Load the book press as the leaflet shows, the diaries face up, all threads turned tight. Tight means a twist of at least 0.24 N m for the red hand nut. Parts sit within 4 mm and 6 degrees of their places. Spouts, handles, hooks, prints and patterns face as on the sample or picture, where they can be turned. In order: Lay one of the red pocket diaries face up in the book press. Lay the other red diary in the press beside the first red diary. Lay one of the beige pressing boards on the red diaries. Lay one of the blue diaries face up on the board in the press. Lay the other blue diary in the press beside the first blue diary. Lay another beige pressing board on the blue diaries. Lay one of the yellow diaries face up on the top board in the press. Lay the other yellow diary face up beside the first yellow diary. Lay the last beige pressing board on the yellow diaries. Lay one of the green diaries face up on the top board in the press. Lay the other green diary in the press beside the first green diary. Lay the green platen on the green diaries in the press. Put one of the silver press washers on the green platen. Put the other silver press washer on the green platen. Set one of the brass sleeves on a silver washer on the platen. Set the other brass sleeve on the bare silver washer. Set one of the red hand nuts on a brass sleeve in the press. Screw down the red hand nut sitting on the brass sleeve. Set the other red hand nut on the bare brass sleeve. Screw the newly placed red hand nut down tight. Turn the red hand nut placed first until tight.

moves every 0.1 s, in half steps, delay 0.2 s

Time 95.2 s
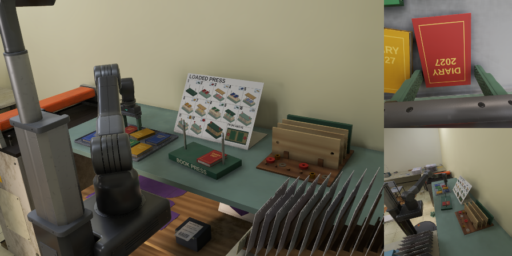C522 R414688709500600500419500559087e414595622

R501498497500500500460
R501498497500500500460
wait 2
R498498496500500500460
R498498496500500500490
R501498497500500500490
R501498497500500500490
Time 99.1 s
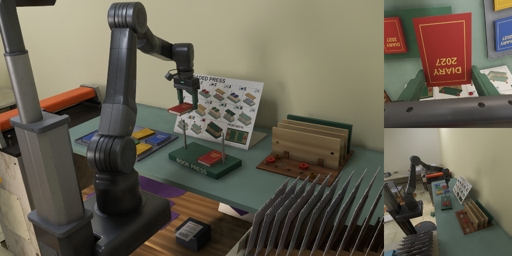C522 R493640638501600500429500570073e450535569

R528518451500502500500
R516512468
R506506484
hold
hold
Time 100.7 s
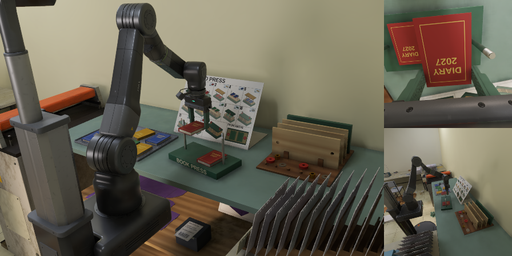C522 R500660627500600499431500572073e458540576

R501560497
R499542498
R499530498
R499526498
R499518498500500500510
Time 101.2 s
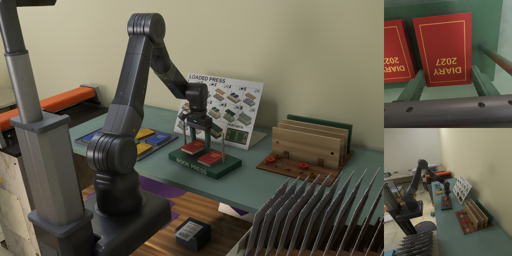C522 R500678627500600500431500572073e462547584

R499506498
hold
R499498498
hold
hold
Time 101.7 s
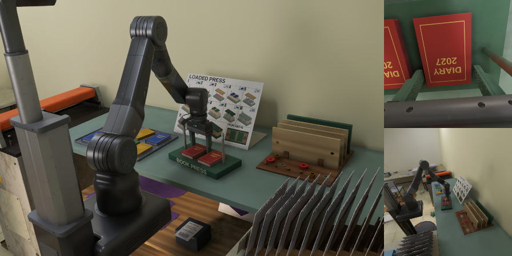C522 R500682627500600500431500572083e463548586

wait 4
R497500499
hold
hold
hold
R502486499
R504468503
R506446504
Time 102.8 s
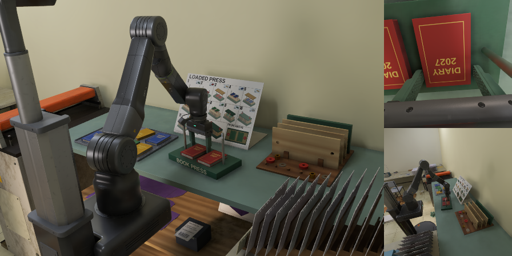C522 R500681627500600499431500572083e462548586

R512428503502504499500
R529416500502512499500
R546416494501522497460
R558432488503530496460
R564450481505534496460
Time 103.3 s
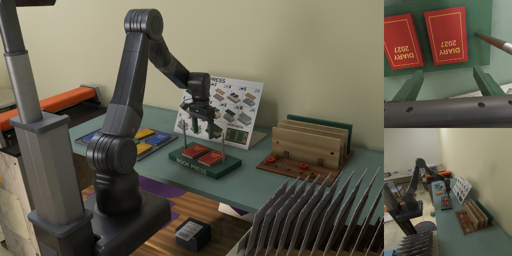C522 R507662627501600501438500578083e460541576

R568458479505536496500
R568458479505536496475
R566458480505536496500
R566460480505536496500
R565460478505536496500
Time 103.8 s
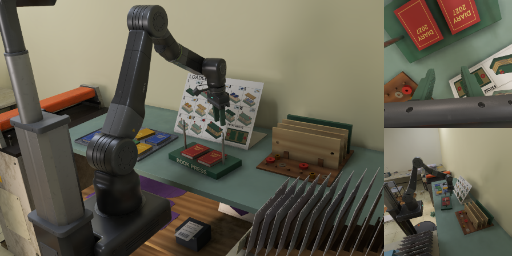C522 R523650623505600504464499593043e464539570

R565460478505538496500
R566458480505538496500
R568458479505536496500
R567460477505536496500
R565460478504536494500
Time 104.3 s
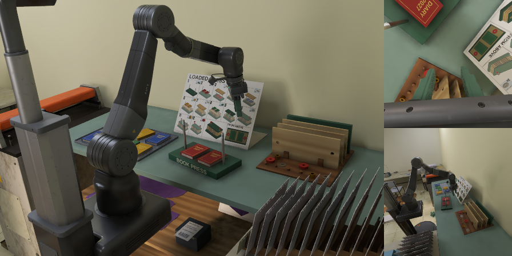C522 R544638617511599505502494600042e471538564

R566458480504536494500
R566458480505536496500
R565458478505536496500
R563460479505536496500
R558462482505532496500
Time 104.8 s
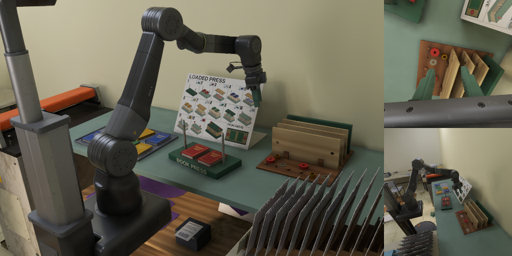C522 R561628612516599505533490594042e476540563

R550468483505528496500
R536476487503522496500
R523482492501514497500
R511490495
hold
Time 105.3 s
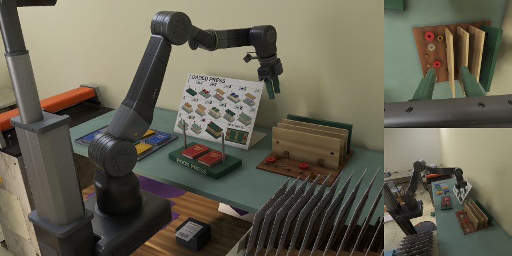C522 R575620608520598503556486582042e483544563

hold
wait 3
R496498500
hold
R496498500
hold
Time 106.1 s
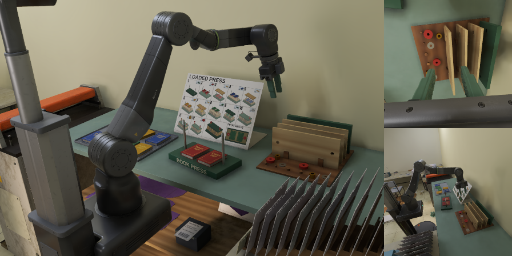C522 R576619608521598503557486581042e483544563

hold
R505506497501500502500
R514518493500500504500
R528534489499500507500
R538546487499500507500
R549560482498500510500
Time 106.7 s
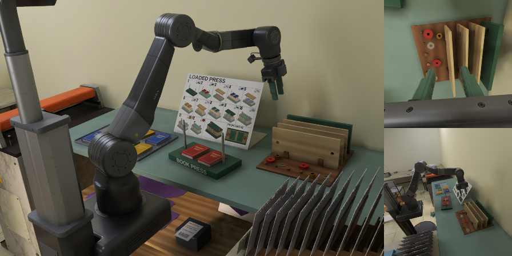C522 R579623606517598503557488581042e488547564

R558568477497500512500
R560574478498500514500
R558572477500498513500
R548564480499498512500
R537558485499500507500
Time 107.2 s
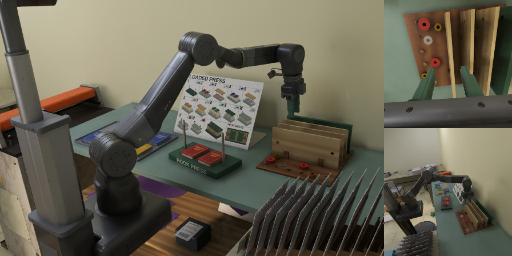C522 R595643601505600501558496581042e507566567

R524554491500500504500
R513550494499500503500
R505542497
R500530500
R497514499
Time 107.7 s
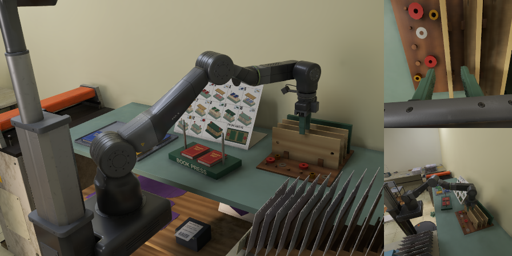C522 R602657599500600500558500582042e515579569

R497504499
hold
R497498499500500500460
R497496499500500500460
R497496499500500500460
hold
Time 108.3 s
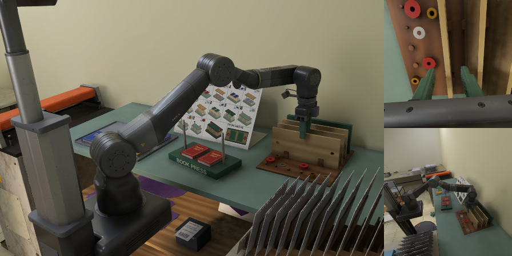C522 R602660598500600500558500582042e516581569

R496498500500500500471
hold
hold
hold
hold
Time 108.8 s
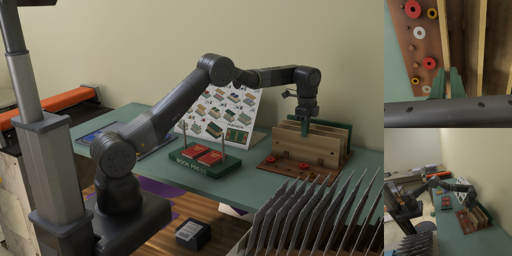C522 R602660598500600500558500582008e516581569

hold
R497486499
R497470499
R496444500502500499500
R487430500503500496500
R457440503510502493500
R427460505517502490500
R411470504524504484500
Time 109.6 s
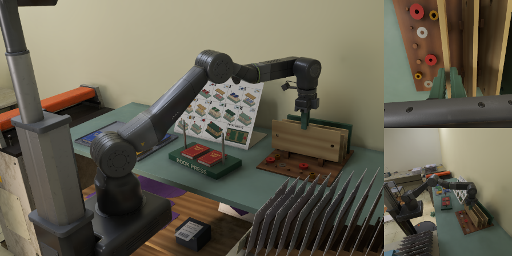C522 R600648599502600502558498581008e510570566

R410478505527508483500
R414482505527510483500
R418482505526510481500
R425482504526512479500
R429480505526512479500
